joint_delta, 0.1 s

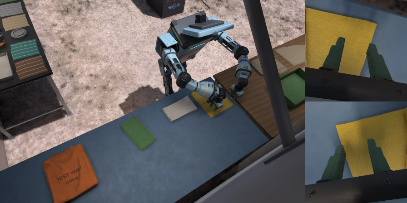R joints 108 16 -98 65 90 -81 -40, 600 -105 892, 0 0 -100, -100 1 0, 38. L joints 104 18 -89 66 83 -85 -43, 602 123 892, 0 0 -100, 100 -1 0, 38. Torso joints 442. Base. Camera 1059 -1100 2323, -45 34 -83, 53 85 6

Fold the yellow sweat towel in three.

R473476489441492528469500 L476477492447487530473500 B500500500
